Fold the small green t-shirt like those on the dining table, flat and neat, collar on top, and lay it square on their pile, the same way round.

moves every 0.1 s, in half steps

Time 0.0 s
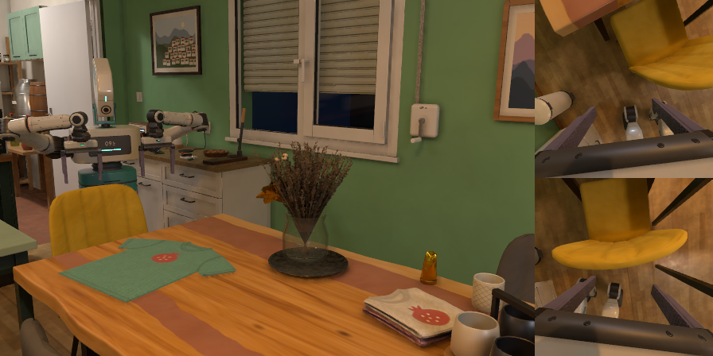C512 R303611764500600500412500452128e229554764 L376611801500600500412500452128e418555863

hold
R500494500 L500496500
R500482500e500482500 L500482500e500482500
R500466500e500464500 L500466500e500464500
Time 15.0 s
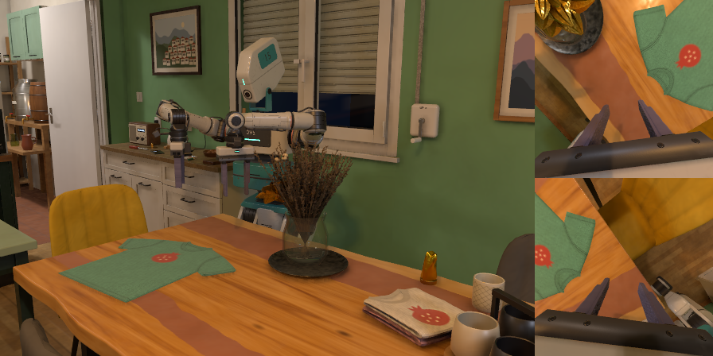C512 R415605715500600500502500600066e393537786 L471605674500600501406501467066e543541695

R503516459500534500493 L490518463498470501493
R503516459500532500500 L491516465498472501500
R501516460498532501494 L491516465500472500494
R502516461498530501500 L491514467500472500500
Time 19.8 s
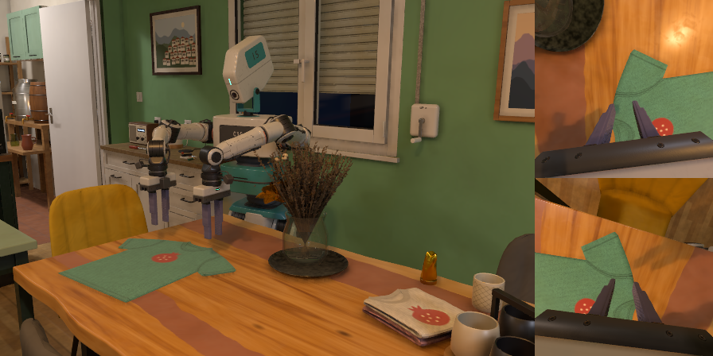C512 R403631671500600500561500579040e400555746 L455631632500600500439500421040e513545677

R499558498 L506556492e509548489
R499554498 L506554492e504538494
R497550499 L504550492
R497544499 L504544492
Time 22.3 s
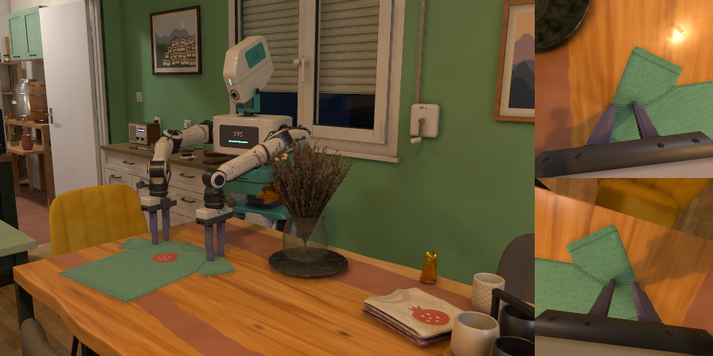C512 R403648671500600499561501580040e402565745 L456648630500600499439499421040e512558675

R500504500502500499504
hold
R501506502500500500493 L501508502502500499493
hold
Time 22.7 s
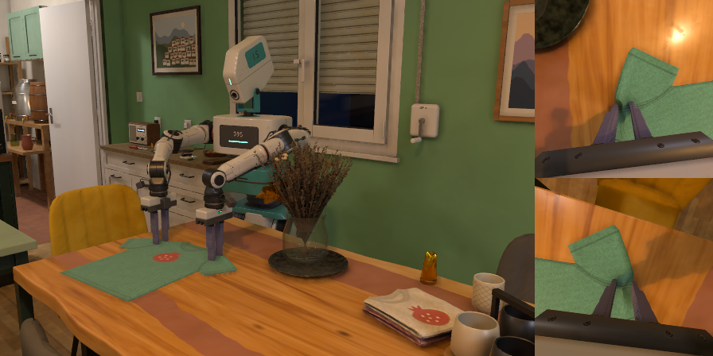C512 R403648671500600499561501580032e402565745 L456648629500600500439500421026e512558675

hold
hold
hold
R500508500
R500508500502502499493 L501508502500500500493
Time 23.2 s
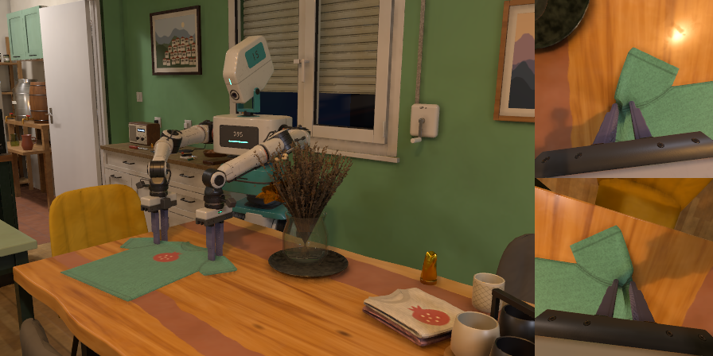C512 R403648671500600499561501580025e402565745 L456648629500600500439500421025e512558675

hold
hold
L503508501502500499504
hold
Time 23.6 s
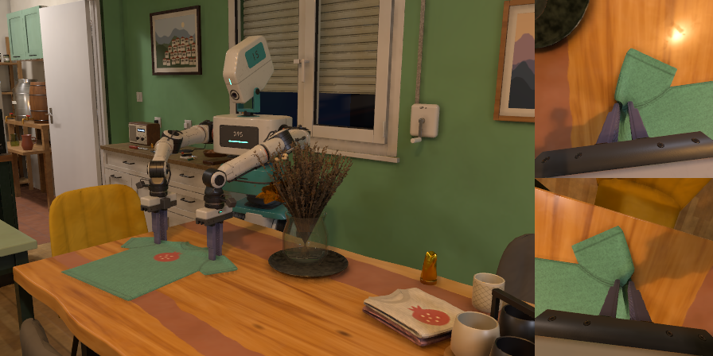C512 R403648670500600499561501579019e402566744 L456648630499600499439499421019e513558675

R501506502
R501506502502500499493 L503508501501500497493
hold
hold
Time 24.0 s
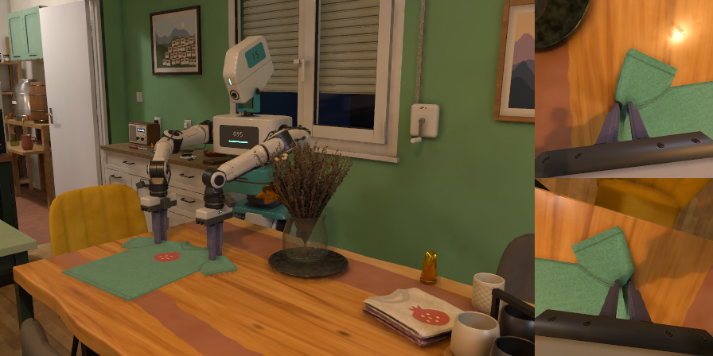C512 R403648671500600500561500579019e402566744 L456648630500600500439500421019e512558675

R501508502
hold
hold
R501508502500500500495 L502508499500500500495
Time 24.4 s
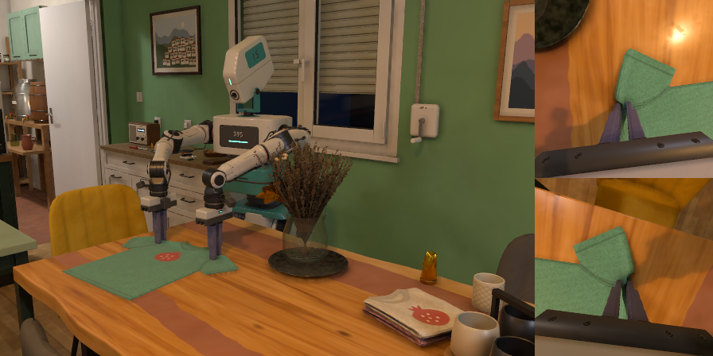C512 R403648671500600500561500579013e402566744 L456648630500600500439500421013e512558675

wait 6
L503510501
hold
L502508499
hold
hold
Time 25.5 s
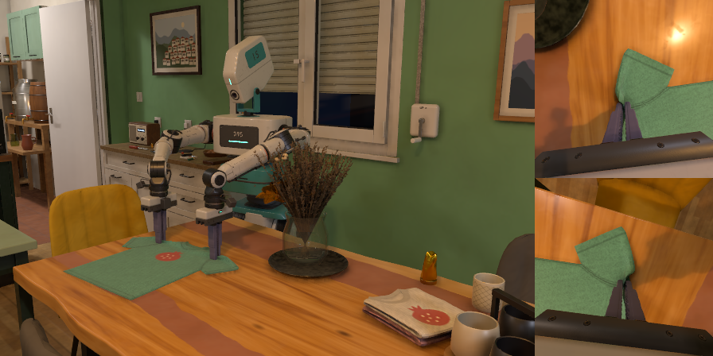C512 R403648671500600499561501579007e402565745 L456648630499600499439499421007e513558675

hold
hold
L503510501
R501510502
hold
R501508502 L502508499
hold
hold
L503510501
hold
hold
L502508499
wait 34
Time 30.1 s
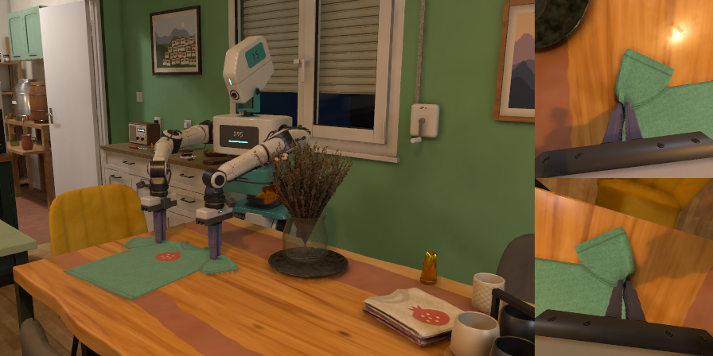C512 R403648670500600499561501579007e402565745 L456648630499600499439499421007e513558675

R497494505 L501494504
R497476509 L500476506501500497500
R496460512502500499495 L497460509501500497495
R496450514 L496450512
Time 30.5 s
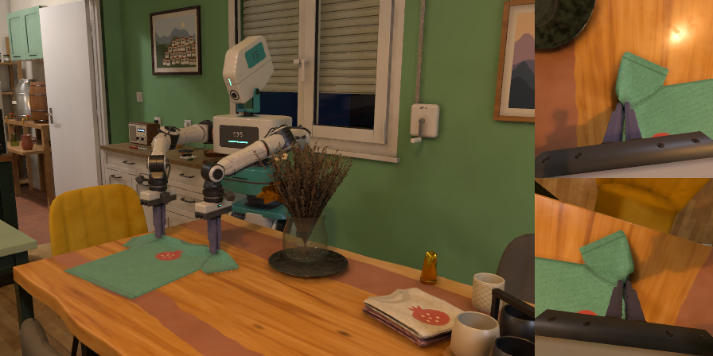C512 R403643672500600500561500579006e399562746 L456643631500600500439500421006e513555675

R497446516502500499500 L497446511
R497442518 L498442513
R497438518 L497438516
R498436520 L497436518
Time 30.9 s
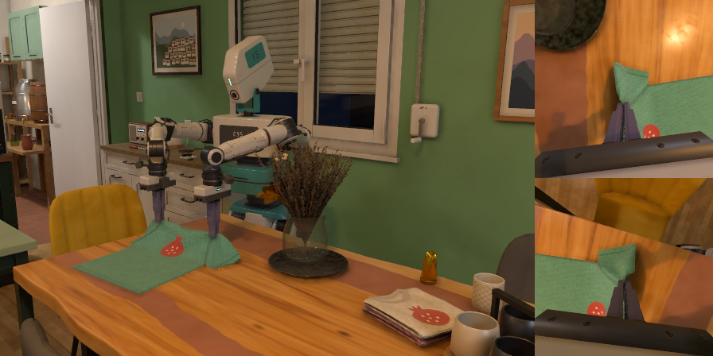C512 R402628676500600500561500579004e394553750 L455628635500600500439500421004e516548675

R499434521501502497500 L498436520502502499500
R501434523 L501434521
R502434525500502500500 L501432521
R502434527 L501434523500502500500e510458511
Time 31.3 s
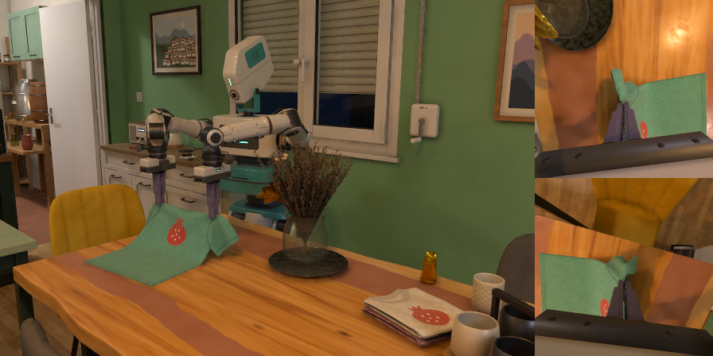C512 R402613681500600500562500578004e389544755 L455613639500600501438501422004e519540677

R504434526 L501436523
R506436525502502499500 L504436524
R506442525 L503440522
R506444523 L503444522500502500500
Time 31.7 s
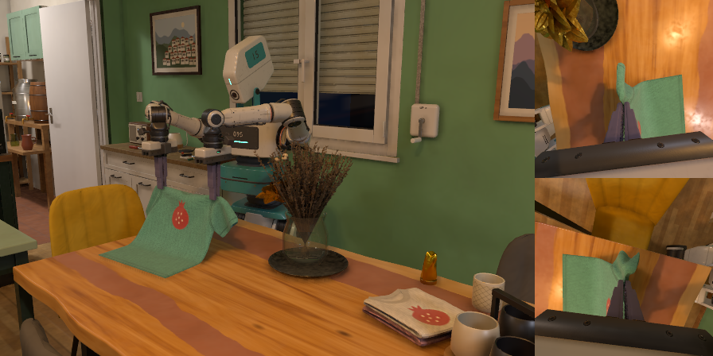C512 R403599687501600500563499578004e387536760 L455599644500600500437500422004e521531679

R506448523 L505448522
R506454523 L504452520
R506460519502502499500e504472513 L503460516
R505466515e504476513 L504468513501502497500
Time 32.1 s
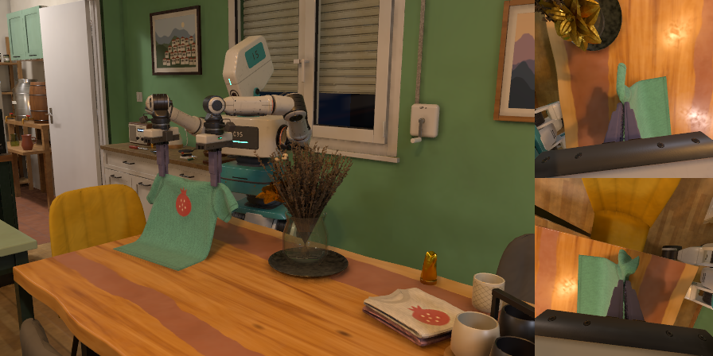C512 R404589692501600501564499577004e386530763 L456589648500600500437500423004e523527681

R502482508 L502482508
R499496503 L499494504500500500500
L498500501
hold
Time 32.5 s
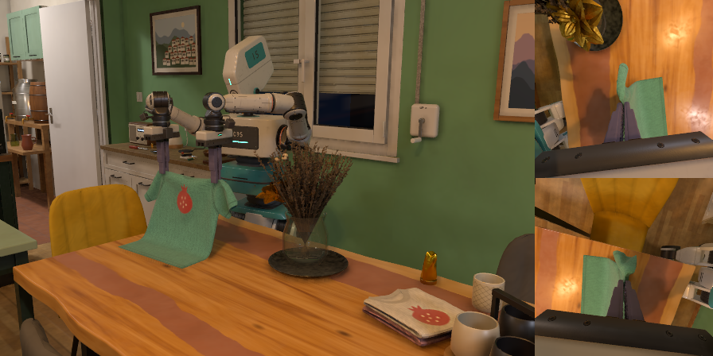C512 R404588692501600501564499577004e386529764 L456588649501600501436501423004e523525682

hold
R500500500
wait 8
B499500500
B491500500
B477500500
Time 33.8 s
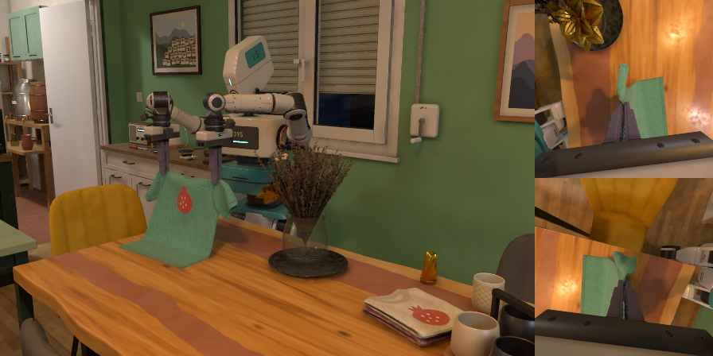C512 R405588693501600501564498577004e387529765 L457588650501600501436501423004e524526683

B463500500
B453500500
B451500500
B457500500
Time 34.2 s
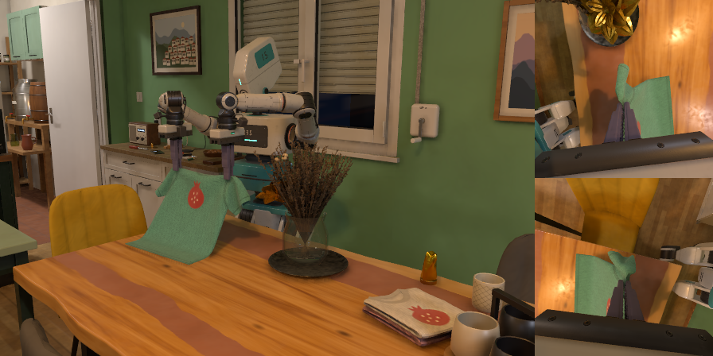C512 R414588707501600501564499577004e398529781 L466588664501600501436501423004e534526699

B470500500
R499502498500500500500 B486500500
L499504496
hold
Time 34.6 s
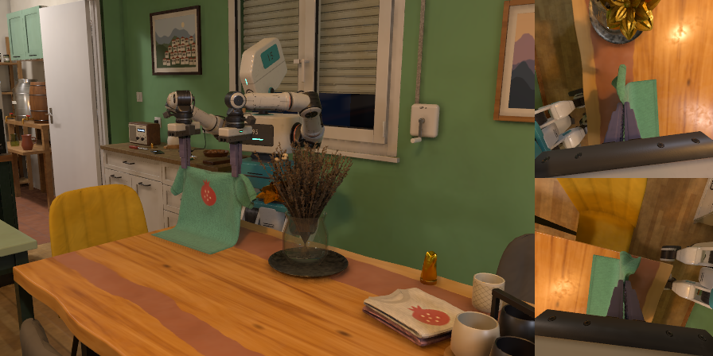C512 R421588717500600501564499577004e402528789 L472588673500600500436501423004e539525706

hold
hold
hold
hold
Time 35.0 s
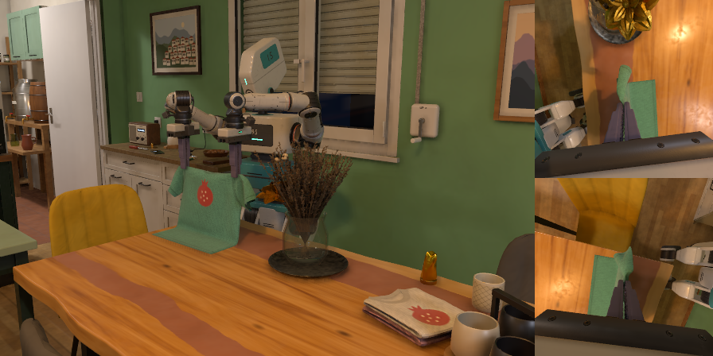C512 R420588716501600501564499577004e402528788 L472588673501600501436501423004e539526706

hold
hold
hold
R501498502 L500498500
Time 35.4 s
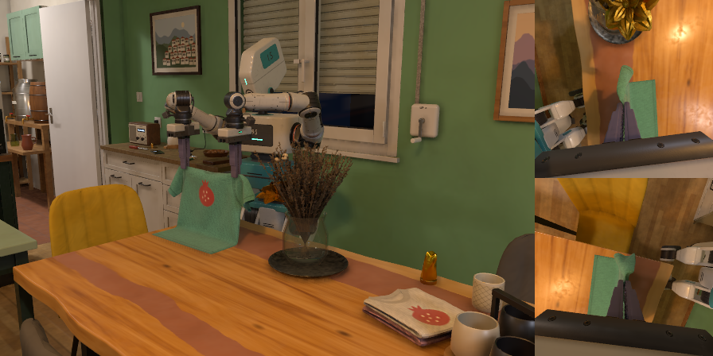C512 R420588716501600501564499577004e402528788 L472588673501600501436501423004e539526706

R506486504 L505486503
R514470510500502500500 L511472507500502500500
R520460515 L516462510
R522458516500502500500 L519458513500502500500
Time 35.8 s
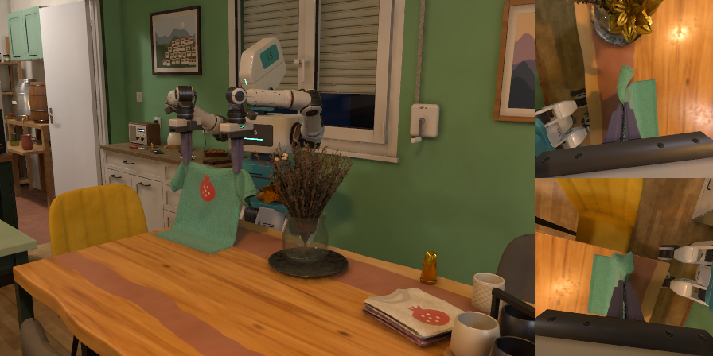C512 R422583718501600501564499577004e403526789 L473584674500600501436501423004e541523707

R525456517500504500500 L521456514500504500500
R528452520 L522452516
R531450524500502500500 L525450517500502500500
R532452527500504500500 L527452518500504500500
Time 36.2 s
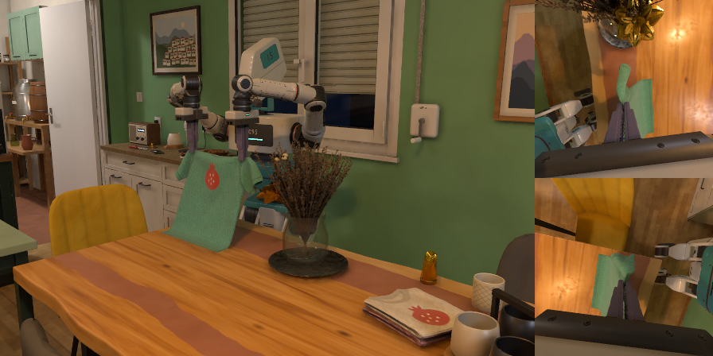C512 R429572723500600500566500575004e405520792 L479572678500600500434500425004e546519709

R537454528 L532454521
R537456530500504500500 L533456523500504500500
R540462531 L533460525e530480515
R542466532502504499500 L538466527499504498500e535482516
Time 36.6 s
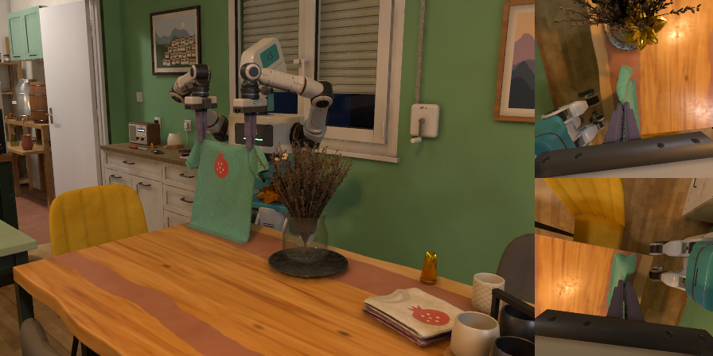C512 R436563728500600500568500573004e407515796 L485563682500600500432500427004e553515712

R545470534502504499500 L539470529e538488513
R546474538500504500500 L541474529502504499500e539492510
R547476539 L542476531
R549478539502502499500e516474518 L543478534500504500500
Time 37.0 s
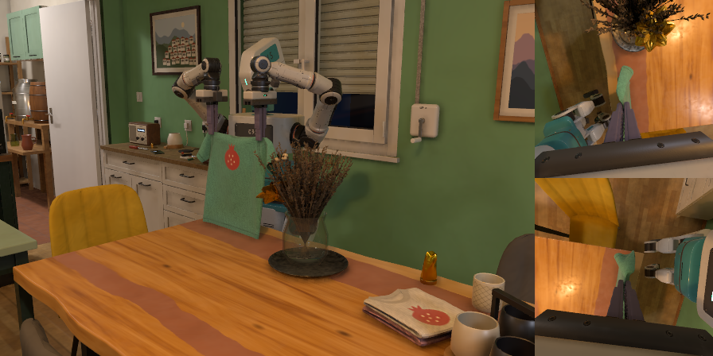C512 R447556738500600499570500571004e409510799 L495556690500600500430500429004e562513714

R550480538502504499500e518476517 L545480536
R551482540 L545480536502502499500
R549484541500502500500 L545482536502504499500
R549486539500504500500 L543486534
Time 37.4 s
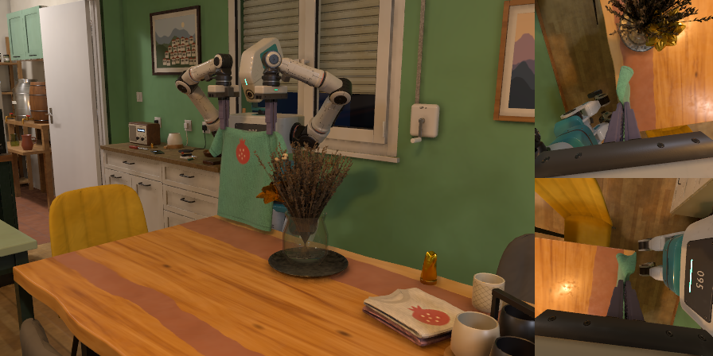C512 R458552747500600500572500570004e413505803 L505552698499600500428500430004e572514717

R549488539 L543488534501502497500
R546490538502502499500 L543490534501502497500e539504515
R541494535 L540494533500504500500e539504515
R538496534502502499500 L537496530
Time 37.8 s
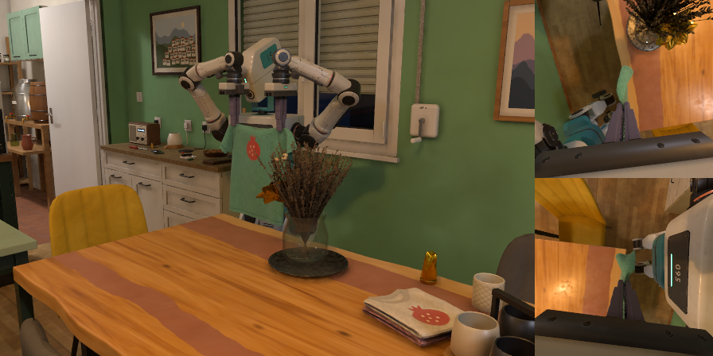C512 R467550754500600500573500568004e416501805 L513550705500600500427500432004e581515720

R535498529 L534498527
R529500524500502500500 L528498522
R517500513 L514498512
R506498504
